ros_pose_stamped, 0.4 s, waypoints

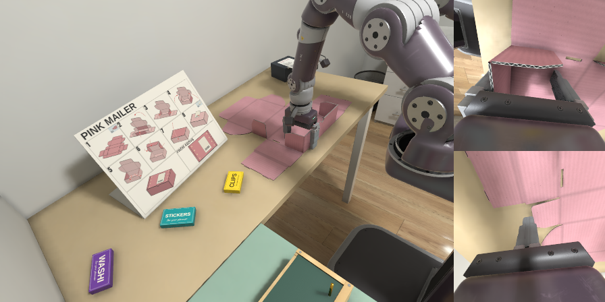R 566 -185 61, 0 0 -100, -2 100 0, 0. L 419 65 16, -2 0 -100, 100 3 -2, 93. Base. Camera 12 692 605, 62 -46 -64, -68 -72 -15
right_pose: {position: {x: 0.5655, y: -0.1854, z: 0.0610}, orientation: {x: 0.012, y: -1.000, z: 0.000, w: 0.000}}
right_gripper: {position: 0.0000}
left_pose: {position: {x: 0.4193, y: 0.0650, z: 0.0155}, orientation: {x: -0.695, y: -0.719, z: 0.007, w: 0.007}}
left_gripper: {position: 0.0933}
base: {forward: 0.0000, left: 0.0000, turn_left: 0.000}

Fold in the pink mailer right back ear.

right_pose: {position: {x: 0.5681, y: -0.1865, z: 0.0285}, orientation: {x: 0.011, y: -1.000, z: 0.001, w: 0.000}}
right_gripper: {position: 0.0001}
left_pose: {position: {x: 0.4174, y: 0.0659, z: 0.0033}, orientation: {x: -0.698, y: -0.716, z: 0.025, w: 0.026}}
left_gripper: {position: 0.0940}
